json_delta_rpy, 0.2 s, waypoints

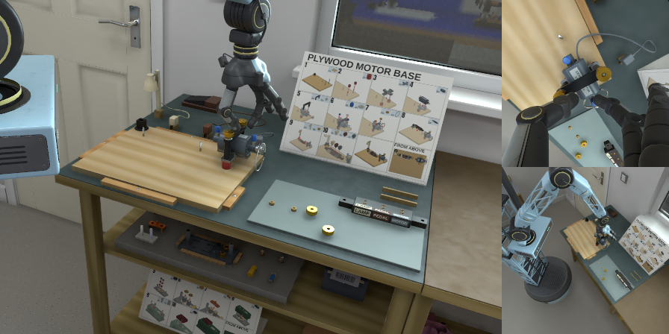R 607 285 128, 5 2 -100, 96 28 6, 24, tips 0 -23 174, 30 111 168, 0 24 178, -30 112 167. Base. Camera 206 -775 615, 33 81 -48, 94 -34 8

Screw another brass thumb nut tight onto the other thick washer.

{"arm": {"position": {"x": -16.1, "y": -24.5, "z": -0.3}, "rotation": {"roll": -0.3, "pitch": 0.1, "yaw": 0.9}, "grip": 0.18, "thumb": {"thumb_x": 0.0, "thumb_y": -2.5, "thumb_z": 0.8}, "index": {"index_x": 0.0, "index_y": 0.2, "index_z": -0.1}, "middle": {"middle_x": 0.0, "middle_y": -0.6, "middle_z": 0.6}, "ring": {"ring_x": 0.0, "ring_y": -0.3, "ring_z": -0.1}}, "base": {"forward": 0.2, "left": 0.0, "turn_left": -0.2}}
